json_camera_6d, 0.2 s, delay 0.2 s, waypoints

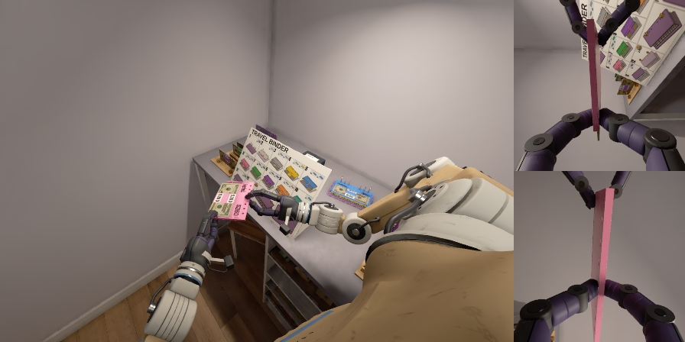R -23 88 591, -96 -20 20, 5 -82 -57, 0, tips 0 -7 145, 0 8 146. L -117 130 537, 15 -56 82, 6 83 55, 0, tips 0 5 145, 0 -7 146. Base. Head -40 39. Camera 669, 0 -77 -63
{"right": {"position": [-0.023, 0.088, 0.591], "rotation": [-0.283, 0.531, -0.798, 0.054, -0.822, -0.566], "gripper": 0.000, "thumb": [0.000, -0.007, 0.145], "index": [0.000, 0.008, 0.146]}, "left": {"position": [-0.117, 0.130, 0.537], "rotation": [0.988, 0.036, -0.153, 0.055, 0.831, 0.554], "gripper": 0.000, "thumb": [0.000, 0.005, 0.145], "index": [0.000, -0.007, 0.146]}, "base": [0.000, 0.000, 0.000], "head": [-0.701, 0.681]}

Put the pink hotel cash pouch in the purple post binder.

{"right": {"position": [-0.023, 0.088, 0.591], "rotation": [-0.283, 0.532, -0.798, 0.054, -0.822, -0.567], "gripper": 0.016, "thumb": [0.000, -0.018, 0.144], "index": [0.000, 0.019, 0.146]}, "left": {"position": [-0.117, 0.130, 0.537], "rotation": [0.988, 0.036, -0.153, 0.055, 0.831, 0.553], "gripper": 0.000, "thumb": [0.000, -0.024, 0.125], "index": [0.000, 0.034, 0.113]}, "base": [-0.001, 0.000, 0.000], "head": [-0.699, 0.681]}
